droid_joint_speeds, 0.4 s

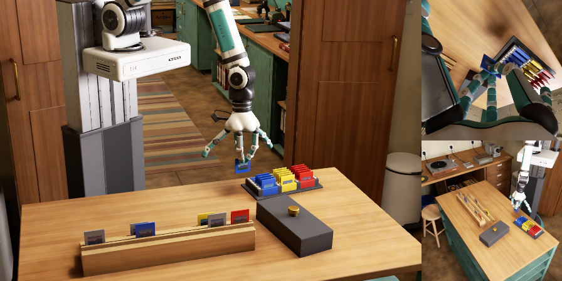R joints -8 44 112 -13 19 -28, 557 56 131, 11 -6 -99, 67 74 3, 147, tips 0 -119 127, 7 -3 145, 69 95 129, -5 8 147, -9 -4 147. Torso joints 860. Base. Camera 1633 -1193 858, -65 66 -38, 72 70 0

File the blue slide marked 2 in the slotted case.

[-0.36, 0.23, -0.20, -0.21, -0.04, 0.54, 0.09, 0.000, 0.000, 0.000, 0.000, 0.000, 0.000, 0.000, 0.000, 0.000, 0.000, 0.000, 0.000, 0.000, 0.000, 0.000, 0.000, 0.000, 0.000, 0.000]
